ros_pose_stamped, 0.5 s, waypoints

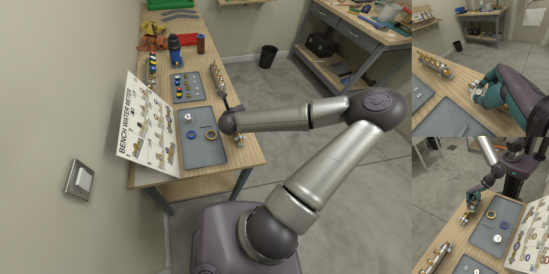R 566 68 111, 61 34 -72, 48 -88 0, 6, tips 15 30 125, 16 57 126, 7 45 63, -10 42 57, -22 42 51. Camera 14 156 688, 57 2 -82, 4 -100 0
pose: {position: {x: 0.5659, y: 0.0678, z: 0.1107}, orientation: {x: -0.897, y: -0.231, z: -0.364, w: 0.095}}
gripper: {position: 0.0064}
thumb: {thumb_x: 0.0154, thumb_y: 0.0297, thumb_z: 0.1246}
index: {index_x: 0.0159, index_y: 0.0571, index_z: 0.1259}
middle: {middle_x: 0.0067, middle_y: 0.0450, middle_z: 0.0633}
ring: {ring_x: -0.0102, ring_y: 0.0422, ring_z: 0.0566}
little: {little_x: -0.0219, little_y: 0.0418, little_z: 0.0514}

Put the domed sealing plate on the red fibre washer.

pose: {position: {x: 0.5427, y: 0.0283, z: 0.1020}, orientation: {x: -0.898, y: -0.235, z: -0.361, w: 0.094}}
gripper: {position: 0.0000}
thumb: {thumb_x: 0.0170, thumb_y: 0.0424, thumb_z: 0.1214}
index: {index_x: 0.0178, index_y: 0.0452, index_z: 0.1220}
middle: {middle_x: 0.0066, middle_y: 0.0449, middle_z: 0.0629}
ring: {ring_x: -0.0106, ring_y: 0.0423, ring_z: 0.0564}
little: {little_x: -0.0215, little_y: 0.0417, little_z: 0.0513}
